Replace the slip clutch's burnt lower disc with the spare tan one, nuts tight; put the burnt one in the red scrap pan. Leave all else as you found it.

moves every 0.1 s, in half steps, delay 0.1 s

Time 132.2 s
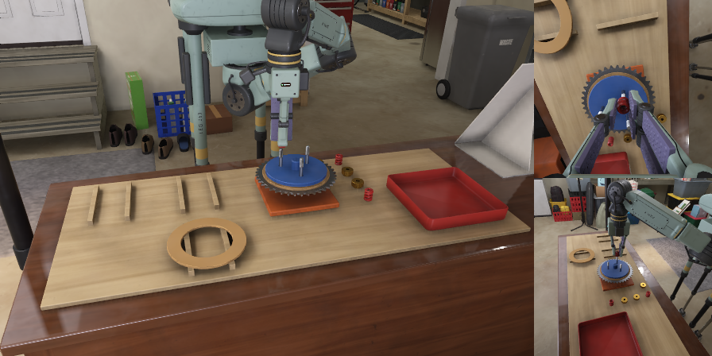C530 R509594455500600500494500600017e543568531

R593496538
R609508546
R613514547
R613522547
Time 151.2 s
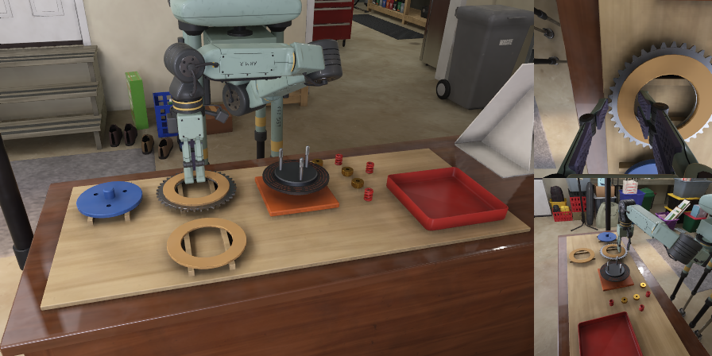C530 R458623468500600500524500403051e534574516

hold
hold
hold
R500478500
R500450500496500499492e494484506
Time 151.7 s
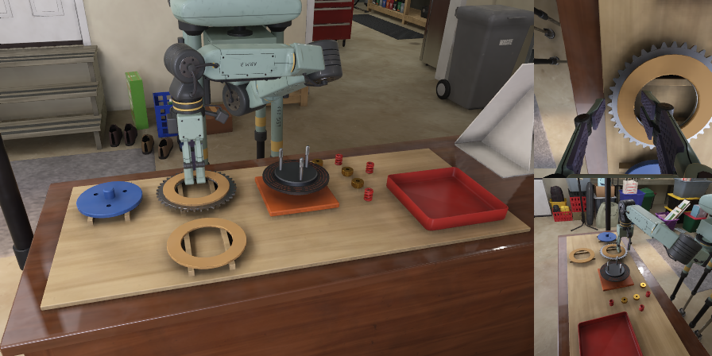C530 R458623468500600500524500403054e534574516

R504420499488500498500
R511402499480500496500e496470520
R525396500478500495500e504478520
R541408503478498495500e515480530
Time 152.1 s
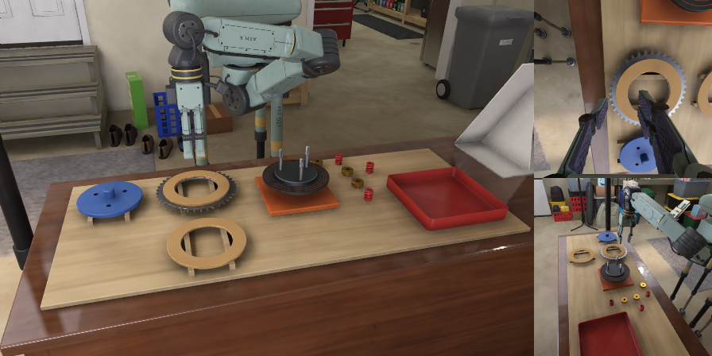C530 R460605468502600490523490403046e533569519

R562436503481498494500e534484545
R578464506481500494500e550498552
R598486509479500493500e570516563
R613498509477500495500
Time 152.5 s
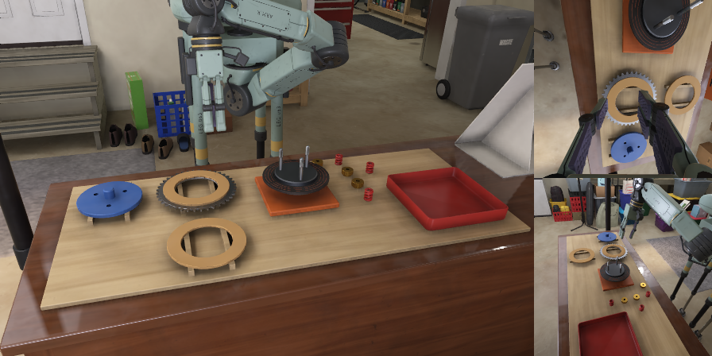C530 R473593469506597476523475406046e539566528

R619500509477500495500
R616500510477500495500
R602502510479500493500e559532584
R586510507483500494500
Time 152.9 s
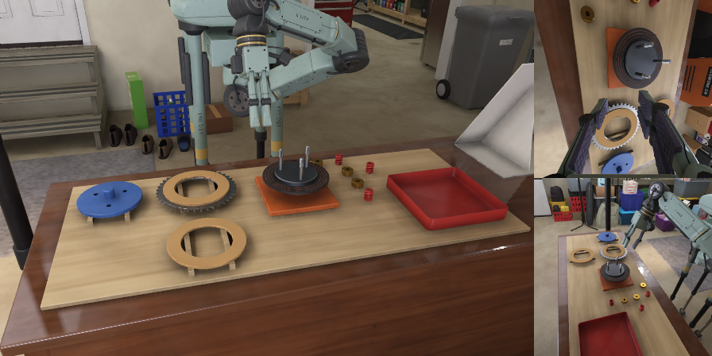C530 R500593472509590457522456413046e559575549

R566536504483500494500
R546564502483500494500
R525576500485500495500
R512576495489500496500
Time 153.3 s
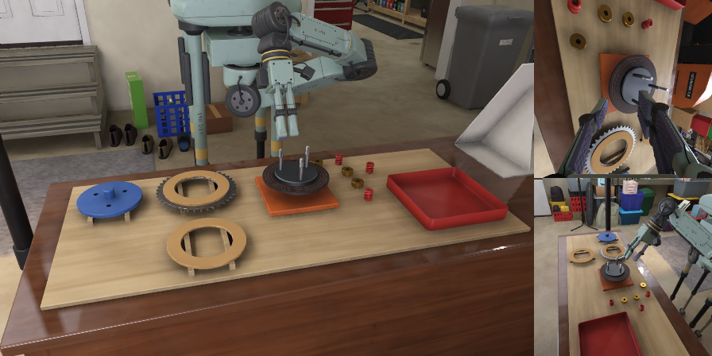C530 R511602472512584448520446418046e565583558

R506562481
R505540470498500499500
R505520472
R503508484
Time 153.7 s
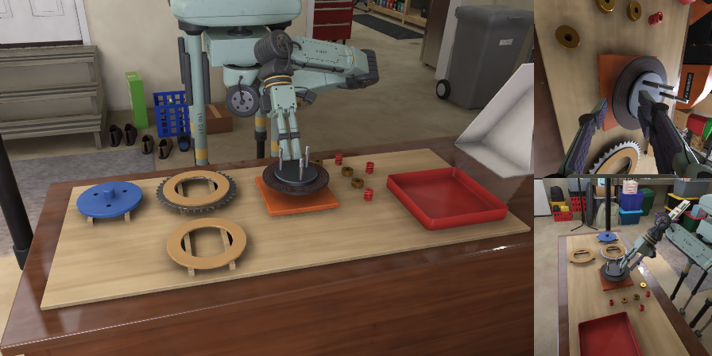C530 R512614468513582444519443420046e568590560

hold
R501500498
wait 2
R500488500
R500478500
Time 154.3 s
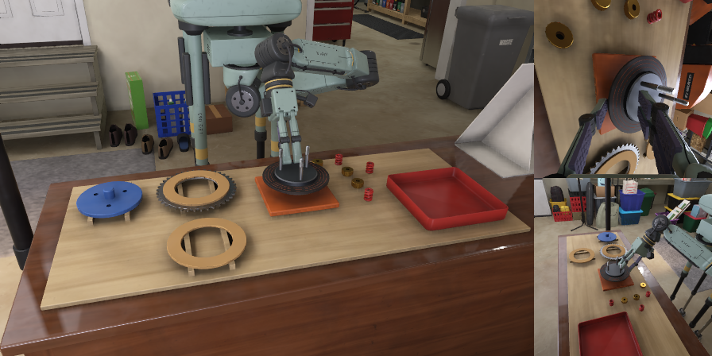C530 R512614467513582444519443420046e568591559

R500472500
R501476498
R503482490
R505492485502498501500
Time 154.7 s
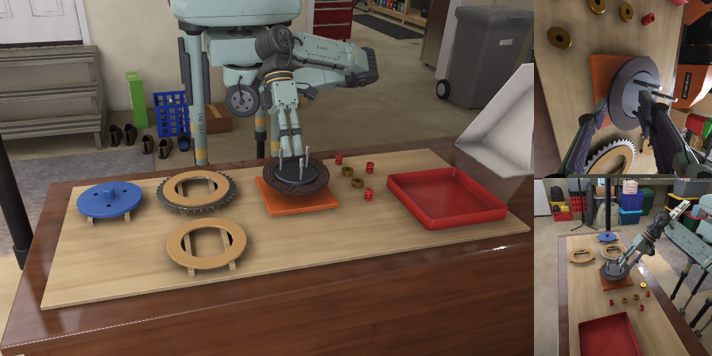C530 R512609466513582444519443420046e567588558

R502496486511498504500
R500498494523500505500
R501502498535500507500e481486456
R500506500543500510500
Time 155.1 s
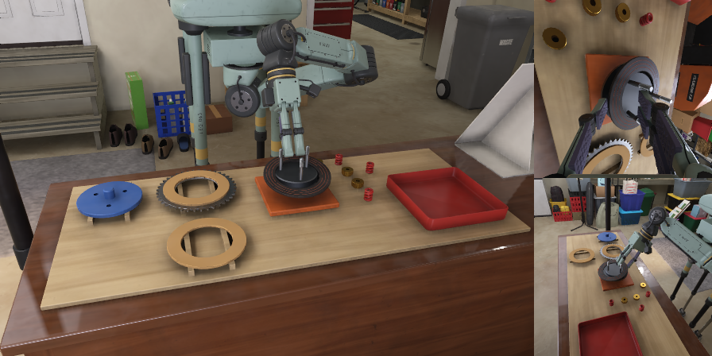C530 R513608464512587452521450416046e565586554

R501506498551500512500
R501506496555500513500
R499506496553500511500
R499506496551500510500e456484435
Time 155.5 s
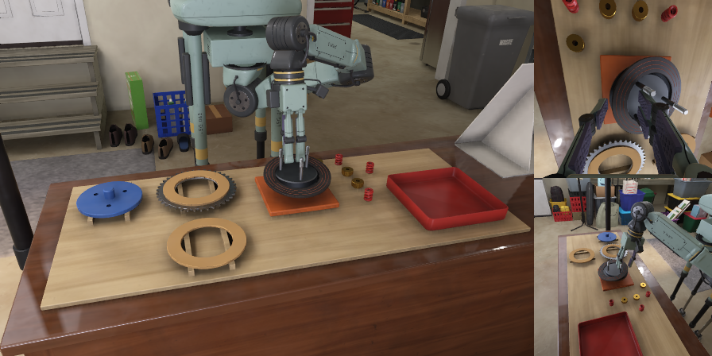C530 R513609464503599485524484404046e559583542

R499504496539500508500e462478456
R501502498527500507500
R502500501514500502500
hold
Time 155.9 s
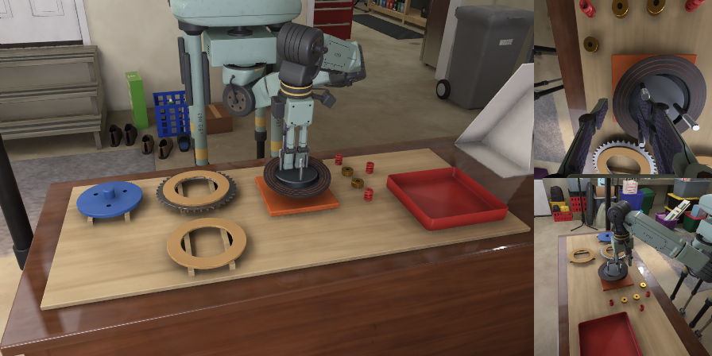C530 R513610463496599515523515404046e551580531

hold
R500502500500500500474
hold
hold
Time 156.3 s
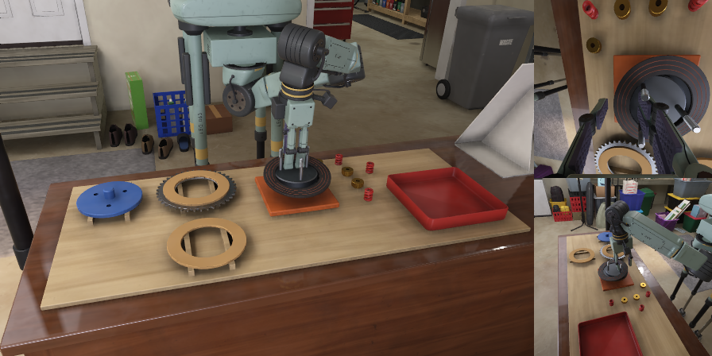C530 R513610463496599517523517404045e551580531

R500500500
hold
hold
hold
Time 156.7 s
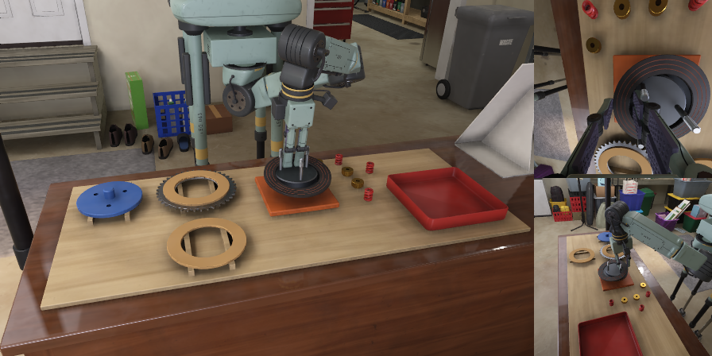C530 R513610463496598517523517404030e551580530

hold
hold
hold
R500488500498500499500
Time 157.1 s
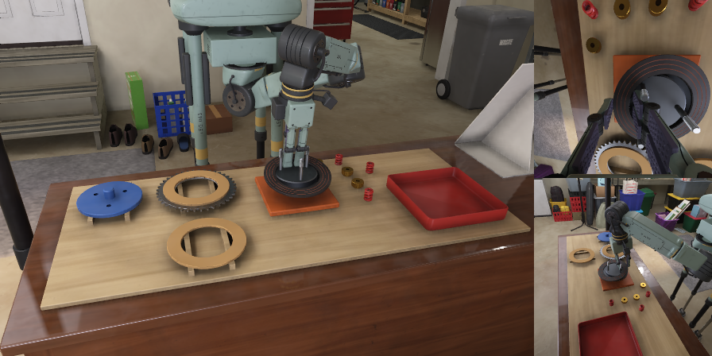C530 R513610463496598517523517404030e551580530

R499476502494500498500
R497470510486500498500
R494472517478500495500
R497476516477500495500
